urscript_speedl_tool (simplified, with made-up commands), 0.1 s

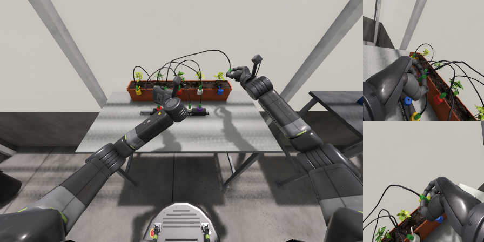R 245 309 616, -65 30 70, 72 -5 69, 2, tips 17 35 106, 19 57 108, 6 46 61, -10 44 55, -22 42 50. L -80 359 533, 19 37 91, 96 9 -24, 1, tips 17 -35 105, 20 -57 108, 7 -45 63, -10 -43 56, -22 -42 51. Base. Head 0 45. Camera 532, 0 75 66, 100 0 0

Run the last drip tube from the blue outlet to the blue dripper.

right: speedl(in_tool([-0.142, 0.002, 0.061, -0.09, 0.31, 0.10]), a=5)
right: rq_move(255)
right: set_thumb([0.009, 0.037, -0.038])
right: set_index([0.012, -0.031, -0.040])
right: set_middle([0.000, 0.000, 0.000])
right: set_ring([0.000, 0.000, 0.000])
right: set_little([0.000, 0.000, 0.000])
left: speedl(in_tool([-0.166, 0.025, 0.059, 0.05, 0.23, -0.22]), a=5)
left: rq_move(255)
left: set_thumb([0.000, 0.000, 0.000])
left: set_index([0.000, 0.000, 0.000])
left: set_middle([0.000, 0.000, 0.000])
left: set_ring([0.000, 0.000, 0.000])
left: set_little([0.000, 0.000, 0.000])
set_base([0.000, 0.000, 0.00])
set_head([0.00, 0.00])
